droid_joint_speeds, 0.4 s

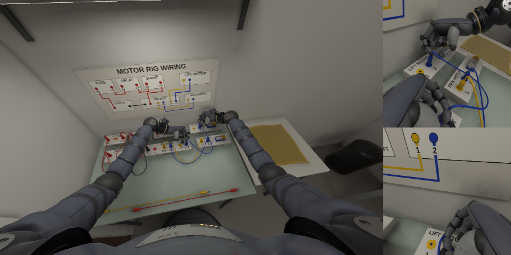R joints 32 14 -25 68 57 -50 11, 639 -70 68, -8 62 -78, 99 14 1, 0, tips 17 39 107, 19 52 108, 7 45 62, -10 43 56, -22 42 51. L joints 31 12 -28 67 74 -72 -5, 514 7 61, -54 -55 -64, -78 60 14, 0, tips 18 -39 105, 20 -50 106, 7 -45 62, -10 -43 56, -22 -42 51. Torso joints 751. Base. Camera 120 -3 677, 63 -2 -78, -4 -100 0

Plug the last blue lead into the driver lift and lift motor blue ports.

[0.00, -0.04, 0.01, -0.18, 0.08, 0.09, -0.17, 1.00, 0.000, 0.000, 0.000, 0.000, 0.000, 0.000, 0.000, 0.000, 0.000, 0.000, 0.000, 0.000, 0.000, 0.000, 0.000, 0.01, -0.01, 0.00, -0.03, 0.00, 0.00, -0.01, 0.99, 0.000, 0.000, 0.000, 0.000, 0.000, 0.000, 0.000, 0.000, 0.000, 0.000, 0.000, 0.000, 0.000, 0.000, 0.000, 0.000, 0.000, 0.000, 0.000]
